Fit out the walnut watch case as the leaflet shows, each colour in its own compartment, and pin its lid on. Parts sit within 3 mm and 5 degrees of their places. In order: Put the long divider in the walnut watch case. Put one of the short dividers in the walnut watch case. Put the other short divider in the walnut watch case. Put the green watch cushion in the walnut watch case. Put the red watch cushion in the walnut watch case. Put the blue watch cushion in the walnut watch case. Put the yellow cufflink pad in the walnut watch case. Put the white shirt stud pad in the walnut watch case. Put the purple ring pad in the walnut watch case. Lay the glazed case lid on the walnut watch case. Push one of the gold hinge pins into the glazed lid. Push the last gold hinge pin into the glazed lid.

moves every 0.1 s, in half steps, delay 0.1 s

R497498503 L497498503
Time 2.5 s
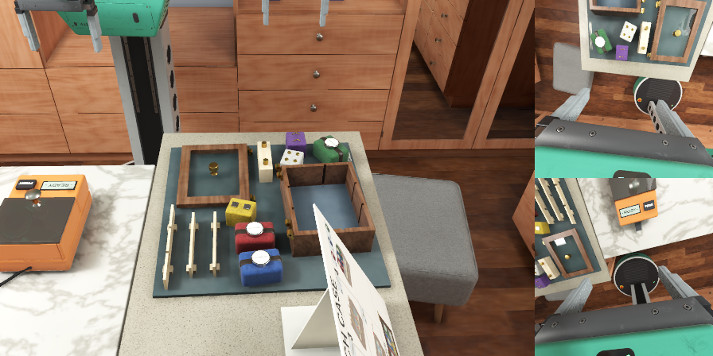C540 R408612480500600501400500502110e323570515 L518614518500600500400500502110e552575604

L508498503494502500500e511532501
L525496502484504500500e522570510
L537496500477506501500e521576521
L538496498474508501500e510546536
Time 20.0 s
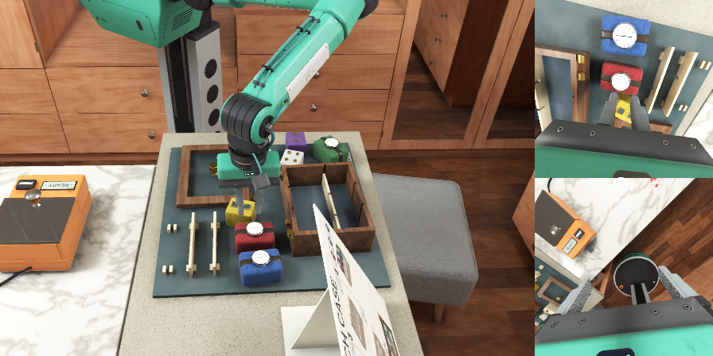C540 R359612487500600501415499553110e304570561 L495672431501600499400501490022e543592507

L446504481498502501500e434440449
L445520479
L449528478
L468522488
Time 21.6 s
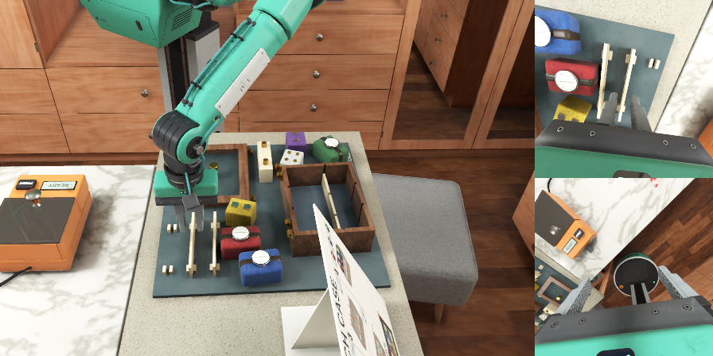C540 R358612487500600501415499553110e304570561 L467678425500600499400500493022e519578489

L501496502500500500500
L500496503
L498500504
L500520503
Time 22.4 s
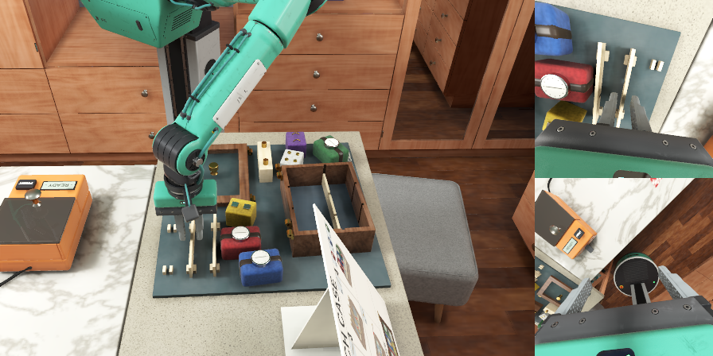C540 R359612487500600501415499553110e304570561 L467686425500600500400500493022e517581487

L500510503
hold
hold
L500496503500500500478
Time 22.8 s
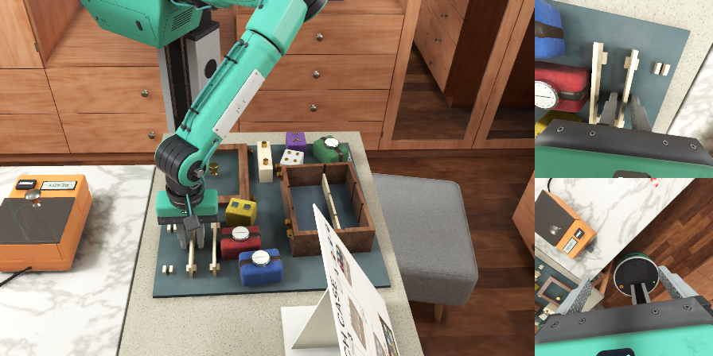C540 R359612487500600501415499553110e304570561 L467690425500600499400500493022e516582485

L500498503
hold
hold
L498488504
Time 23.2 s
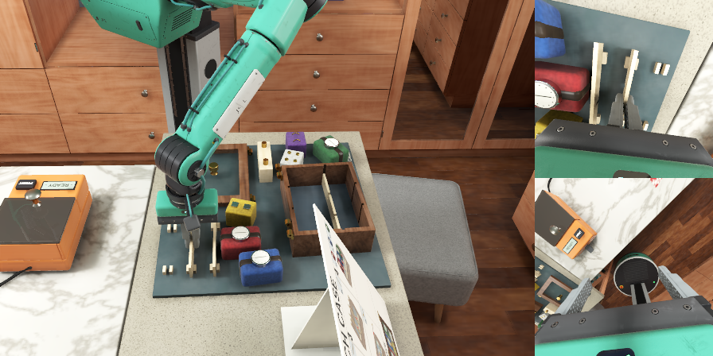C540 R359612487500600501415499553110e304570561 L467690425500600500400500493004e516582485

L498470504
L500466503
L501478504
hold
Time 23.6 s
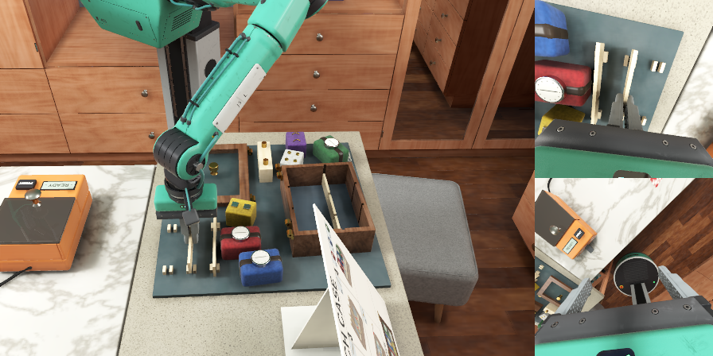C540 R359612487500600501415499553110e304570561 L467686425500600499400500493004e517581487

hold
hold
L505464503500496500500
L515430505500490500500
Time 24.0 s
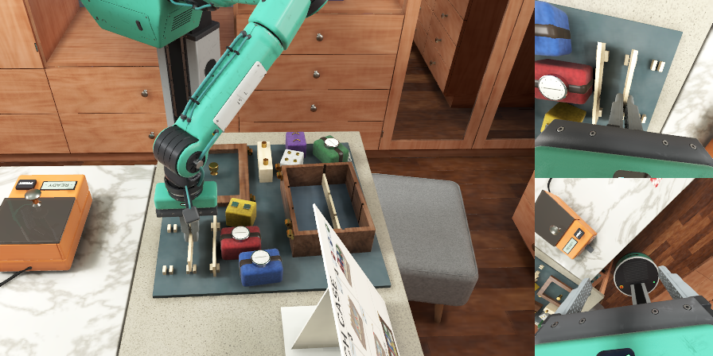C540 R358612487500600501415499553110e304570561 L467685425500600500400500493004e517581487

L537412512500474500500
L560422517503458500500
L575440519503448500500e554496546
L584460520504442499500e552502547
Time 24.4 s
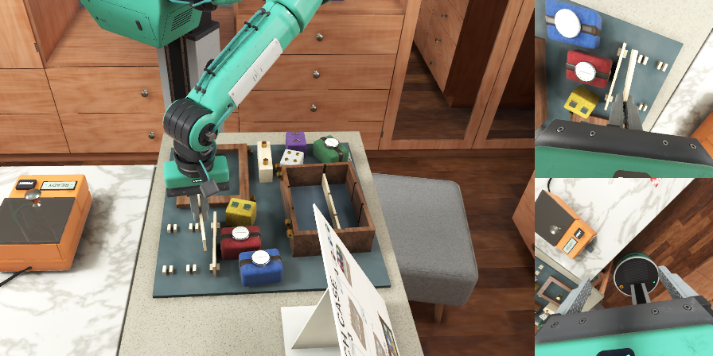C540 R358612487500600501415499553110e304570561 L474670427500600500403500475004e527578495

L585476521504440499500e551512546
L586484523504440502500e548516546
L586490523503440500500e538504544
L586494523503440500500e527490540
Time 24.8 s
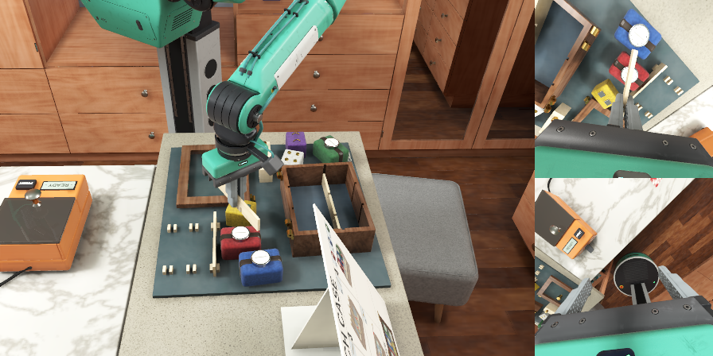C540 R359612487500600501415499553110e304570561 L492664431497600502422499438004e539580506

L587496520503440500500e519478537
L585496518501440502500e511470533
L587498520501440502500
L585500521501440502500
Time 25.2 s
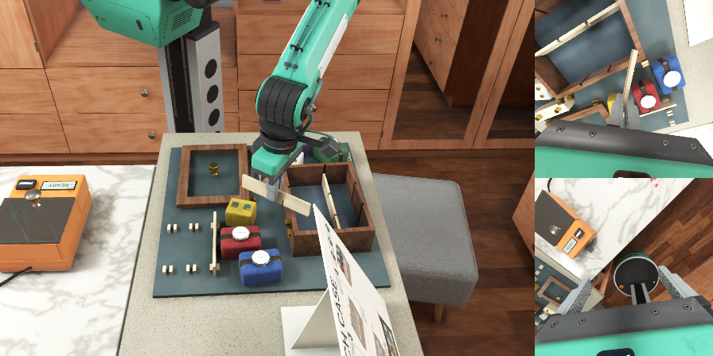C540 R358612487500600501415499553110e304570561 L510664434495600502456499410004e543575515

L585504521501440502500
L581508519501444502500
L563520514498458501500
L540530510498472501500
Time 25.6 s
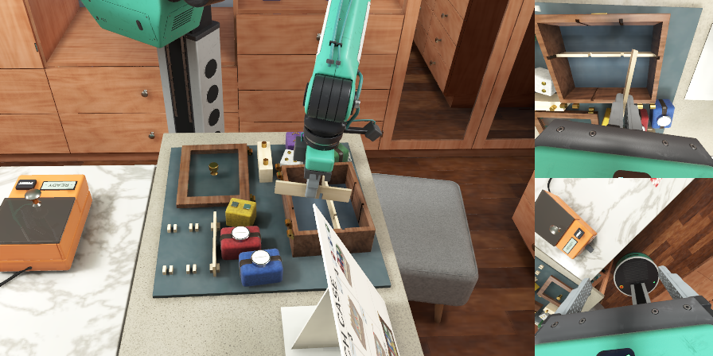C540 R359612487500600501415499553110e304570561 L528665438492600500498500400004e545570522

L518524508500486500500
hold
hold
hold
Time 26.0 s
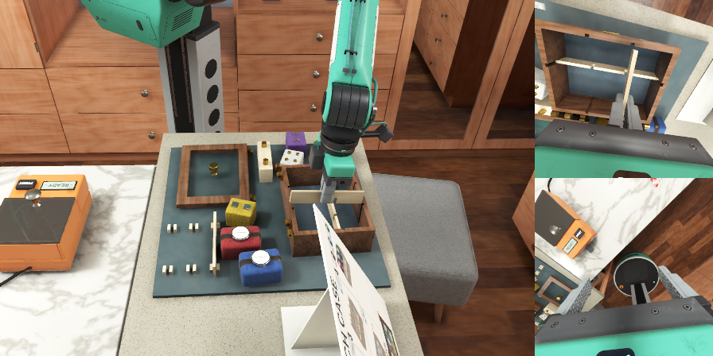C540 R359612487500600501415499553110e304570561 L534670439492600498511499401004e546571522

L500496503
hold
L504502505
L508506506
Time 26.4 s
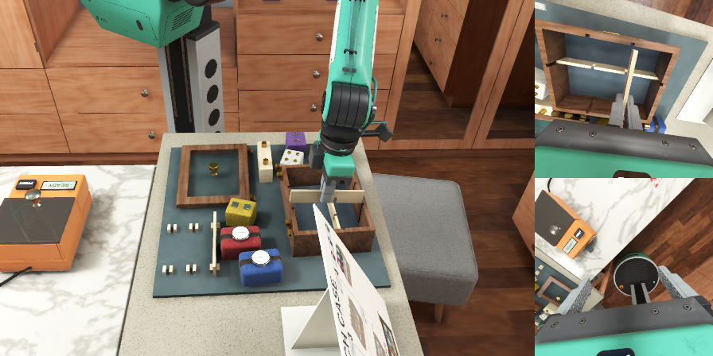C540 R359612487500600501415499553110e304570561 L534670439492600498511499401004e546571522

L507510508
L502512506
L503510503
L504506502500498497500
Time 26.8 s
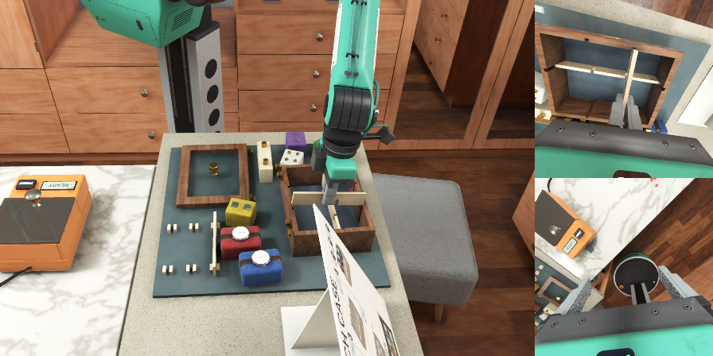C540 R359612487500600501415499553110e304570561 L535672440492600498511499401004e546572522

L503504503500498494500
L501504504501500492500
L501504504501500489500
L500506503501500489500
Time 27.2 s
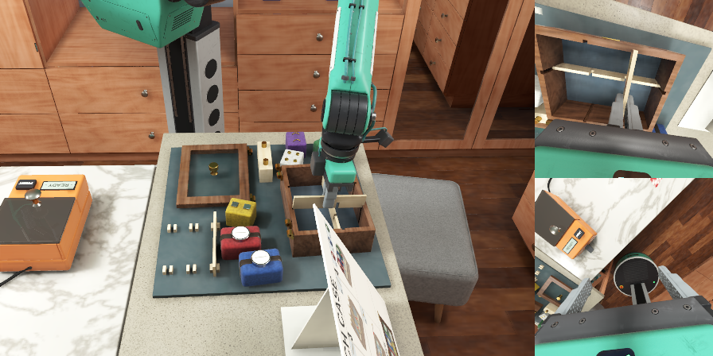C540 R358612487500600501415499553110e304570561 L536674440495600499511499401004e545572521

hold
hold
hold
hold
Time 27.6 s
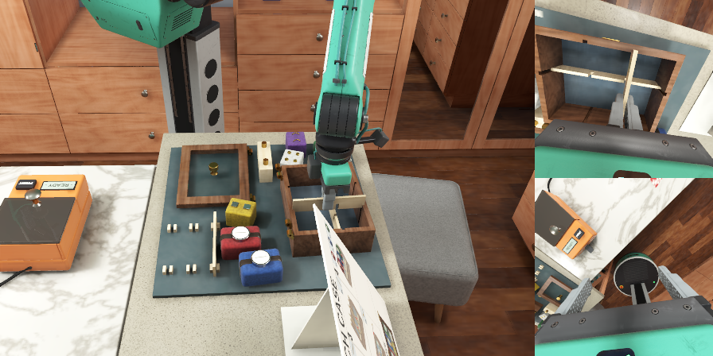C540 R358612487500600501415499553110e304570561 L536675440500600499511499401004e544572519

L500510503
L500524503
L500534503
L500536503
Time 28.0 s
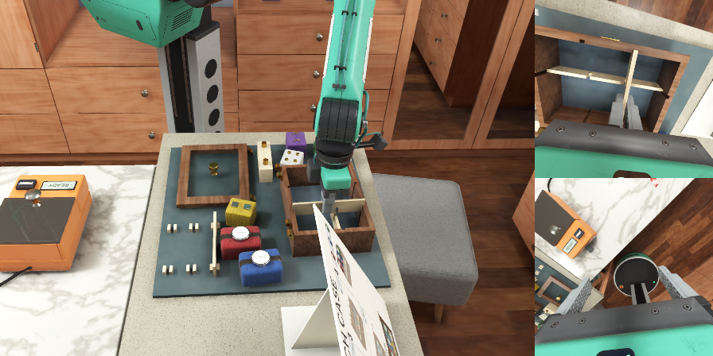C540 R358612487500600501415499553110e304570561 L536679440500600499511499401004e545573518

L498530504
L498524504
L498522504e499518487
L500520503e498514489
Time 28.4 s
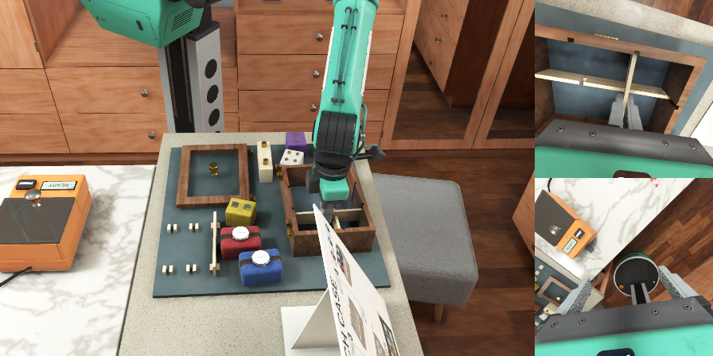C540 R359612487500600501415499553110e304570561 L536685440500600499511499401004e545577517

L500510503
hold
hold
L500498503500500500512
hold
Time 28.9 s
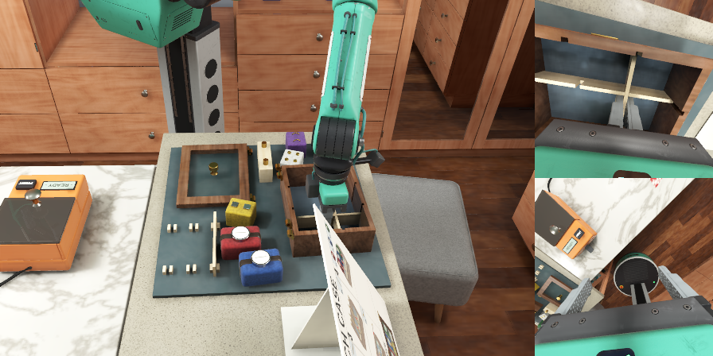C540 R358612487500600501415499553110e304570561 L536688440500600499511499401004e545578515

hold
hold
hold
hold
L500474503
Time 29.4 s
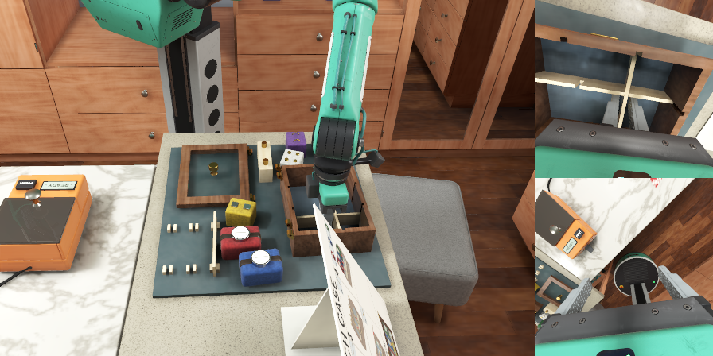C540 R359612487500600501415499553110e304570561 L536688440500600499511499401016e545578515

L500452503
L498430501
L493428504500504500500
L470440499500524500500
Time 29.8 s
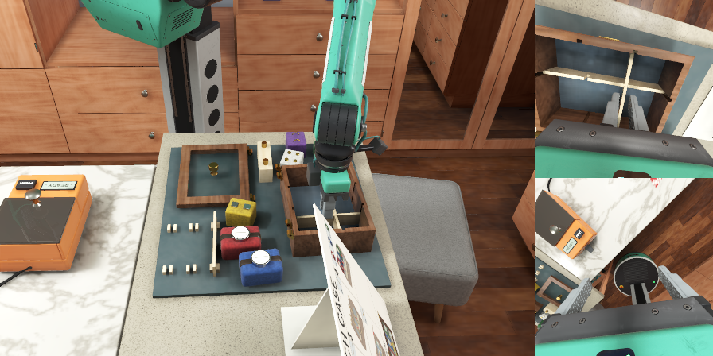C540 R359612487500600501415499553110e304570561 L535678440500600499511499401016e544574518

L446464497500544500500
L432484496500554500500
L429492495500558500503
L428494497500558500500e498522480
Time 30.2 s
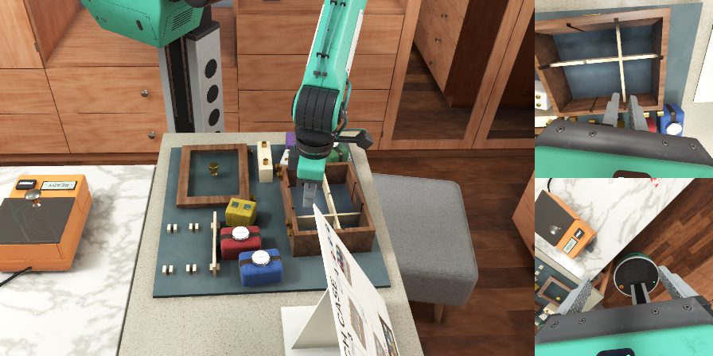C540 R358612487500600501415499553110e304570561 L524671439500600499480499402016e544571519

L428494497500558500500e497524479
L429496498500558500500
L431496497500558500500
L431498497500556500500
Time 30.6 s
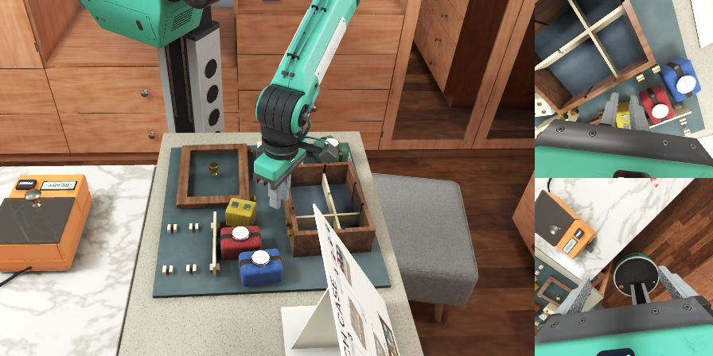C540 R358612487500600501415499553110e304570561 L509671437501600499441500419019e544576515

L429498495498556501500e496544471
L431500497498558501500e494546468
L431500497500558500503e488542465
L431504497500556500500e478522463
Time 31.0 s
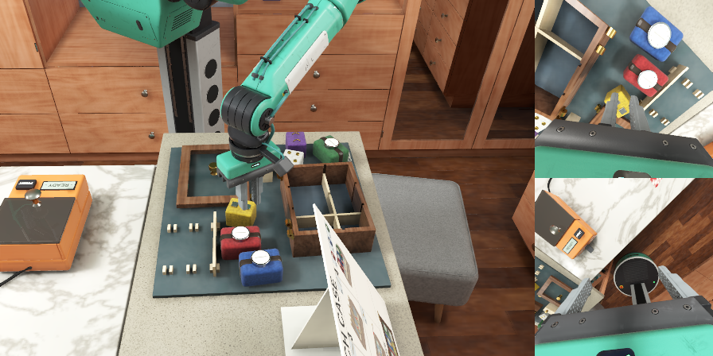C540 R359612487500600501415499553110e304570561 L494671436501600499413500451019e543584510

L434508497498554501500
L442514498498548501500
L453518498498540501500
L472512501498522501500
